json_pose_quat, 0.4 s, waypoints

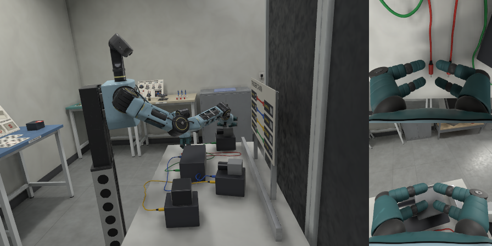R 667 38 1004, 40 69 -60, 86 -51 0, 8, tips 19 -12 109, 19 12 109, -19 12 109, -19 -12 109. L 383 23 887, 3 -1 -100, -34 -94 0, 16, tips 19 16 109, 19 -16 109, -19 -16 109, -19 16 109. Base. Camera 116 -1362 1434, 18 95 -26, 97 -21 -8
{"right": {"position": [0.667, 0.038, 1.004], "rotation": [0.222, -0.777, -0.445, -0.387], "gripper": 0.008, "thumb": [0.019, -0.012, 0.109], "index": [0.019, 0.012, 0.109], "middle": [-0.019, 0.012, 0.109], "ring": [-0.019, -0.012, 0.109]}, "left": {"position": [0.383, 0.023, 0.887], "rotation": [0.004, 0.985, -0.170, 0.014], "gripper": 0.016, "thumb": [0.019, 0.016, 0.109], "index": [0.019, -0.016, 0.109], "middle": [-0.019, -0.016, 0.109], "ring": [-0.019, 0.016, 0.109]}, "base": [0.000, 0.000, 0.000]}

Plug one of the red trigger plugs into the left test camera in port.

{"right": {"position": [0.668, 0.037, 0.996], "ring": [-0.019, -0.012, 0.111]}, "left": {"position": [0.381, 0.023, 0.878], "rotation": [0.004, 0.986, -0.166, 0.013]}}
